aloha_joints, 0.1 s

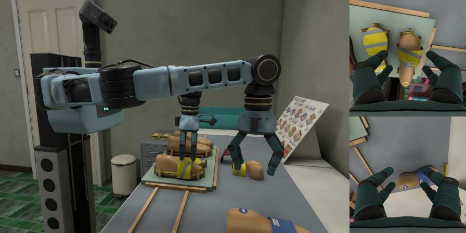R joints 94 25 -85 44 -93 96 -146, 630 -251 163, 1 0 -100, 97 -25 1, 56, tips 19 -36 131, 19 36 131, -19 36 131, -19 -36 131. L joints 91 4 -90 81 -87 90 -6, 438 -67 116, -4 -2 -100, 12 -99 1, 75, tips 19 44 131, 19 -47 131, -19 -42 131, -19 42 131. Torso joints 644. Base. Camera 549 -775 366, -21 96 -17, 98 22 0
[1.581, 0.069, -1.564, 1.407, -1.526, 1.571, -0.109, 0.67, 0.019, 0.044, 0.131, 0.019, -0.047, 0.131, -0.019, -0.042, 0.131, -0.019, 0.042, 0.131, 1.633, 0.430, -1.484, 0.771, -1.615, 1.678, -2.553, 0.50, 0.019, -0.036, 0.131, 0.019, 0.036, 0.131, -0.019, 0.036, 0.131, -0.019, -0.036, 0.131, 0.644, 0.000, 0.000, 0.000]

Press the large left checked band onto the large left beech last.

[1.626, 0.195, -1.537, 1.403, -1.496, 1.613, 0.106, 0.74, 0.019, 0.051, 0.131, 0.019, -0.052, 0.131, -0.019, -0.051, 0.131, -0.019, 0.051, 0.131, 1.633, 0.428, -1.485, 0.767, -1.615, 1.678, -2.554, 0.50, 0.019, -0.036, 0.131, 0.019, 0.037, 0.131, -0.019, 0.037, 0.131, -0.019, -0.037, 0.131, 0.644, 0.000, 0.000, 0.000]
